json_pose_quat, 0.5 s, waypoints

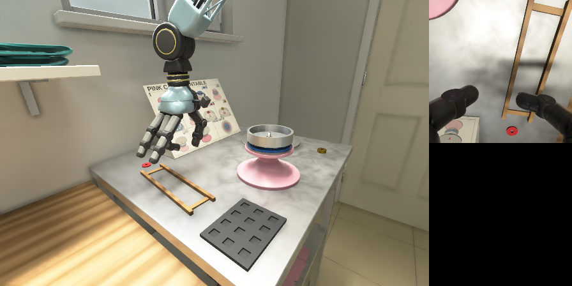R 799 190 100, 0 1 -100, -17 98 1, 50, tips 0 -43 169, 30 125 157, 0 30 160, -30 124 157. Base. Camera 311 463 315, 73 -58 -35, -63 -77 -4
{"arm": {"position": [0.799, 0.190, 0.100], "rotation": [0.002, 0.088, -0.996, -0.004], "gripper": 0.050, "thumb": [0.000, -0.043, 0.169], "index": [0.030, 0.125, 0.157], "middle": [0.000, 0.030, 0.160], "ring": [-0.030, 0.124, 0.157]}, "base": [0.000, 0.000, 0.000]}

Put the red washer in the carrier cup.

{"arm": {"position": [0.864, 0.236, 0.073], "rotation": [-0.003, -0.035, -0.999, -0.008], "gripper": 0.032, "thumb": [0.000, -0.033, 0.161], "index": [0.030, 0.122, 0.160], "middle": [0.000, 0.019, 0.156], "ring": [-0.030, 0.121, 0.160]}}
